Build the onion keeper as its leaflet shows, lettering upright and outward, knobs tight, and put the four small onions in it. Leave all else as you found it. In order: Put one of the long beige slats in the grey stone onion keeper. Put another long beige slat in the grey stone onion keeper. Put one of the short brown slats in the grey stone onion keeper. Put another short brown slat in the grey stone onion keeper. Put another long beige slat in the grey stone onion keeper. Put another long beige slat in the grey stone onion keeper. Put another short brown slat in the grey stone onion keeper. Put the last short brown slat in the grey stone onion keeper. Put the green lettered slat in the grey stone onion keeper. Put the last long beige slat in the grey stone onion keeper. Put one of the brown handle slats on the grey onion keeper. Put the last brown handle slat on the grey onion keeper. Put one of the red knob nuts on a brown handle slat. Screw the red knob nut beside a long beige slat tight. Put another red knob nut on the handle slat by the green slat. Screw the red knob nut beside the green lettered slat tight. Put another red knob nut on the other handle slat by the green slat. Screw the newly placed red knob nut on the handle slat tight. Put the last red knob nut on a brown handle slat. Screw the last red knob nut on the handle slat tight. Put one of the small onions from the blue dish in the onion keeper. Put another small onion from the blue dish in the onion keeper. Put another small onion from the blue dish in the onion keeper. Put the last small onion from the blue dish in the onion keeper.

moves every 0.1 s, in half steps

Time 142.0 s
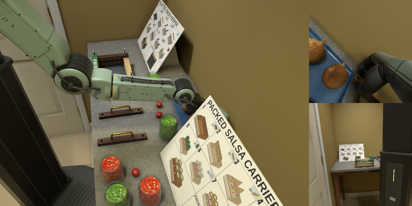C543 R562674392512597481597493525021t519536648i531575650m508575649r487548578e444598383

Rt505536486i497483494m499483493
Rt505536485i498482493m499483492r500500497
Rt505537485i498481494m499482492r500500497
Rt505536486i498482494r500500497
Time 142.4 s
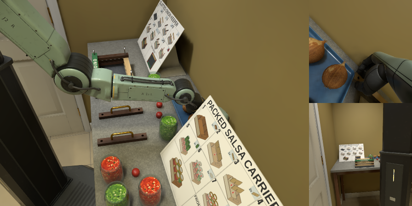C543 R562674392512597481597493525020t519536648i531575650m508575649r487548574e444598383

R500502500t504533487i497483494m500484493r500501497
R500496500t504530489i497485495m500485494r500501497
R500488500t503527491i498487496m499487495r500501497
R500476500t502520494i499490497m499490496r500501497
